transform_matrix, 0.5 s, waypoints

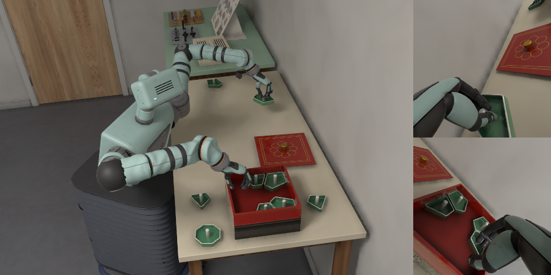R 549 -150 979, 0 0 -100, 89 45 0, 22, tips 13 22 104, 17 56 105, 4 56 105. L 433 518 937, 0 1 -100, -100 -4 0, 4, tips 13 -29 104, 18 -43 104, 4 -48 105. Base. Camera 943 -1139 1924, -37 73 -57, 91 40 -7
right matrix: -0.455 0.891 0.002 0.549 0.891 0.455 0.005 -0.150 0.003 0.004 -1.000 0.979; gripper: 0.022; thumb: 0.013 0.022 0.104; index: 0.017 0.056 0.105; middle: 0.004 0.056 0.105
left matrix: 0.037 -0.999 0.000 0.433 -0.999 -0.037 0.011 0.518 -0.011 0.000 -1.000 0.937; gripper: 0.004; thumb: 0.013 -0.029 0.104; index: 0.018 -0.043 0.104; middle: 0.004 -0.048 0.105
base: 0.000 0.000 0.000

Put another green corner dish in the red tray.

right matrix: -0.455 0.891 0.002 0.550 0.890 0.455 0.005 -0.150 0.004 0.004 -1.000 0.978
left matrix: -0.489 -0.872 -0.001 0.485 -0.872 0.489 0.001 0.389 0.000 0.001 -1.000 0.958; gripper: 0.000; thumb: 0.013 -0.034 0.103; index: 0.018 -0.042 0.104; middle: 0.004 -0.044 0.103
